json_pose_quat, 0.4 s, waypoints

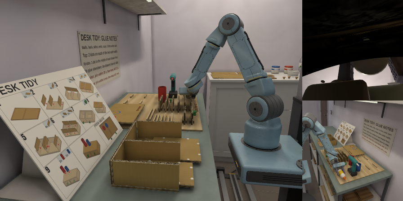R 373 -326 886, 2 -84 -54, 100 3 0, 42. Base. Camera 381 976 1205, 18 -95 -26, -98 -18 -3
{"arm": {"position": [0.373, -0.326, 0.886], "rotation": [0.345, 0.610, 0.630, -0.336], "gripper": 0.042}, "base": [0.000, 0.000, 0.000]}

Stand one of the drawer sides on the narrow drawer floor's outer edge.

{"arm": {"position": [0.372, -0.322, 0.932], "rotation": [0.339, 0.614, 0.633, -0.327]}}
